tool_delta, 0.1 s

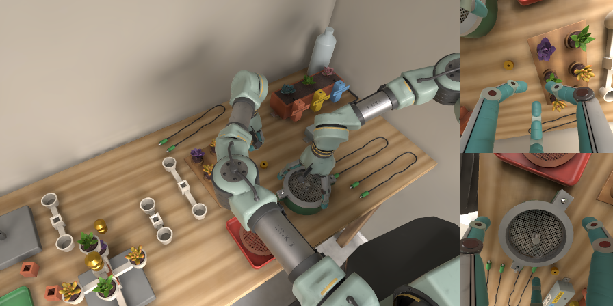R 266 834 528, 0 100 0, -36 0 93, 142, tips 0 -87 144, 74 43 144, -74 43 144. L 67 806 632, -1 100 0, -66 0 -75, 35, tips 0 26 146, 22 -13 146, -22 -13 147. Base. Camera 918, 3 80 60, 100 -3 0

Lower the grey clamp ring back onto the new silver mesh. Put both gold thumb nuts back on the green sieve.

R500500480t500499500i500501500m500500500 L500500500500500500501t500500500i500500500m500500500 B500500500
